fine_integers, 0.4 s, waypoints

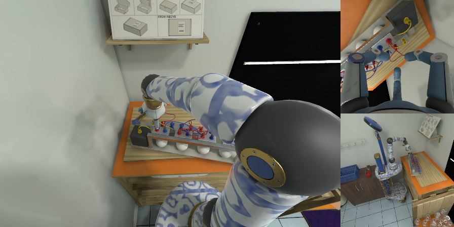R 451 201 1131, 37 9 -92, 90 23 38, 36, tips 0 -26 133, 22 13 133, -23 13 132. Base. Head -3 46. Camera 21 147 1597, 70 -4 -72, -5 -100 0
45066,20136,113125,17633,22625,4490,3613,0,-2599,13279,2230,1300,13264,-2279,1332,13211,0,0,0,-523,7995

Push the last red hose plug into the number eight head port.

43932,19304,112583,17068,23063,4071,4432,0,-3099,13279,2630,1500,13264,-2679,1532,13311,1,8,0,-516,8015
